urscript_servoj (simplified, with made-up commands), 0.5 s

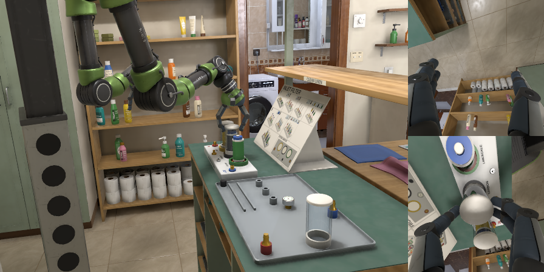R joints -30 14 90 -30 -82 -125, 539 -11 1009, -5 3 -100, -89 45 6, 53, tips 0 -35 145, 12 34 147, -12 34 147. L joints 32 -6 119 -41 -113 -83, 344 462 1051, 17 10 -98, -78 62 -7, 126, tips 0 75 145, 12 -74 147, -12 -74 147. Torso joints 806. Base. Camera -161 -1171 1345, 43 86 -26, 89 -46 -5
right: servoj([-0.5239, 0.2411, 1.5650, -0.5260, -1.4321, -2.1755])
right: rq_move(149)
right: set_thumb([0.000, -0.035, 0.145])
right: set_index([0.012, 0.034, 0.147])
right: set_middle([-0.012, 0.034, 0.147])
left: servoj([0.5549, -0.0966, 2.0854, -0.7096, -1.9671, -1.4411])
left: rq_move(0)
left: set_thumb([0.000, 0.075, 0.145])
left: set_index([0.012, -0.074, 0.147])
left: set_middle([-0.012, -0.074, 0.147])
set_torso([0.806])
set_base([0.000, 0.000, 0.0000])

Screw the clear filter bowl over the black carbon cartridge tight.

right: servoj([-0.5447, 0.3711, 1.3760, -0.6660, -1.8690, -1.4634])
right: rq_move(182)
right: set_thumb([0.000, -0.025, 0.144])
right: set_index([0.012, 0.026, 0.146])
right: set_middle([-0.012, 0.027, 0.146])
set_base([0.000, 0.000, -0.0001])
